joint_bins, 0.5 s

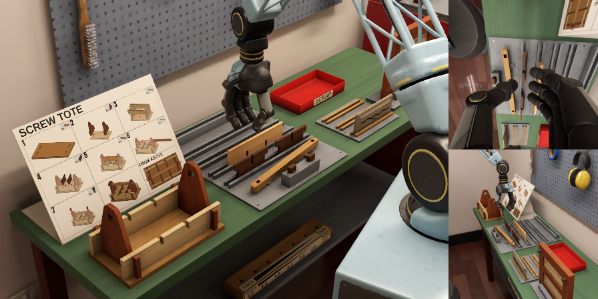R joints 31 41 0 100 1 39 -17, 641 -356 161, 0 1 -100, 97 -26 0, 21, tips 0 -23 176, 30 21 178, 0 21 178, -30 21 178. Torso joints 601. Camera -74 1000 1043, 43 -73 -54, -86 -50 0

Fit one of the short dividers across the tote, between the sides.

130 149 128 124 128 111 125 35 128 128 128 128 128 128 128 128 128 128 128 128 128
